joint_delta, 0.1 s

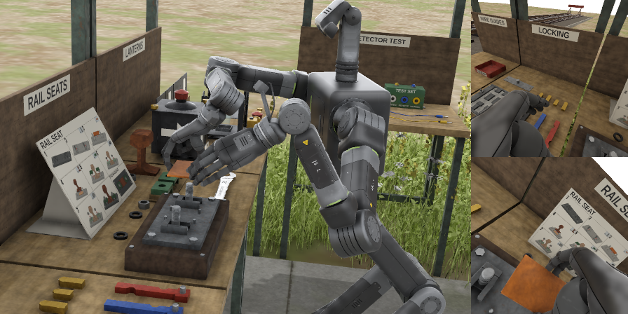R joints 102 -5 -91 85 64 -98 103, 465 119 220, -1 -1 -100, 97 -26 0, 65, tips 15 5 124, 24 84 125, 6 85 125, -10 43 56, -22 41 51. L joints 23 54 30 120 69 -98 58, 418 404 319, 32 -56 -77, -87 -50 0, 96, tips 15 12 123, 21 -106 124, 4 -106 125, -13 -107 122, -28 -104 102. Torso joints 289. Base. Camera 574 1760 794, -14 -94 -31, -99 13 6

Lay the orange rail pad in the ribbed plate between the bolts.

R450484465490456528525485t501523498i499488499m500490498r500500500l500500500 L498498500501499501499500 T501
